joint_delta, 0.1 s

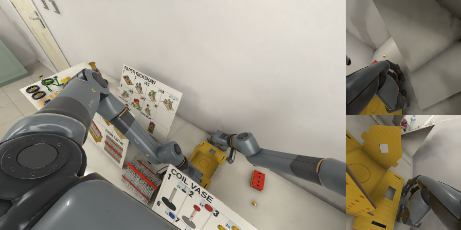R joints 71 29 -117 68 -9 0 84, 581 20 6, 20 -5 -98, 34 94 3, 9, tips 17 28 107, 26 64 109, 6 44 75, -13 40 67. L joints 63 56 -122 109 -17 -2 60, 338 67 1, 7 -1 -100, 4 100 -1, 8, tips 17 -29 107, 25 -64 109, 6 -44 75, -13 -40 67. Torso joints 735. Base. Head 29 49. Camera 119 37 707, 58 32 -75, 48 -88 0

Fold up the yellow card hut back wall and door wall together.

R494500504498496504495500t500500500i500500500m500500500r500500500 L502494501492504503501500t500500500i500500500m500500500r500500500 E499500
